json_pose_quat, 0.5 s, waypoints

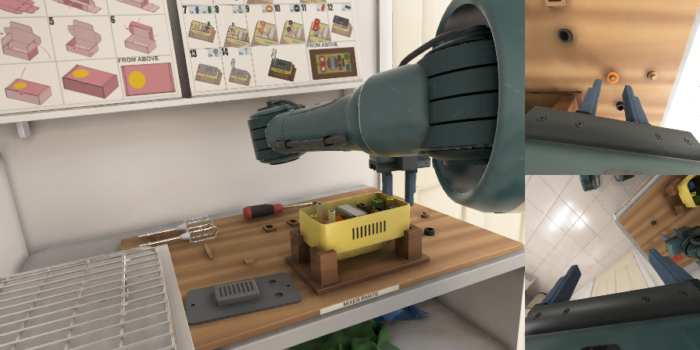R 415 -27 1236, 0 0 -100, 0 100 0, 110. L 489 204 946, 0 0 -100, 26 -96 0, 35. Base. Camera -270 352 1213, 95 18 -25, 16 -98 -9
{"right": {"position": [0.415, -0.027, 1.236], "rotation": [0.000, 0.000, 1.000, 0.000], "gripper": 0.110}, "left": {"position": [0.489, 0.204, 0.946], "rotation": [0.001, 0.991, 0.133, -0.002], "gripper": 0.035}, "base": [0.000, 0.000, 0.000]}

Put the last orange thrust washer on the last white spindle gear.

{"right": {"position": [0.416, -0.027, 1.236]}, "left": {"position": [0.489, 0.204, 0.911], "rotation": [0.002, 0.991, 0.133, -0.002], "gripper": 0.036}}
